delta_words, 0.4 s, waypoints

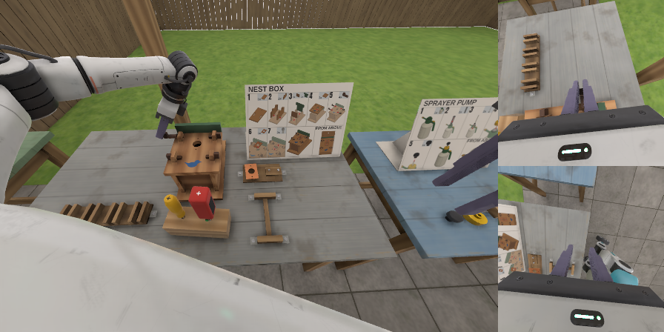R 340 240 132, -1 100 0, 2 0 -100, 40. L -319 398 466, -56 83 -3, -5 0 100, 11. Base. Head 17 52. Camera 567, 0 78 62, 100 0 0

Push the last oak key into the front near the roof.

R right 0 L right 5 down 5 tipright 1 close 11 E500500
